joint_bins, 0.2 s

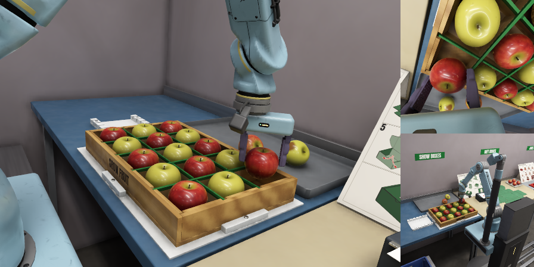R joints 6 34 12 115 -22 37 -40, 518 24 87, 0 0 -100, -70 71 0, 64. Torso joints 486. Base. Camera 106 -357 299, 58 75 -30, 80 -59 8

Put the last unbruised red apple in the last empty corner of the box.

126 133 126 132 128 118 133 212 128 128 128 128
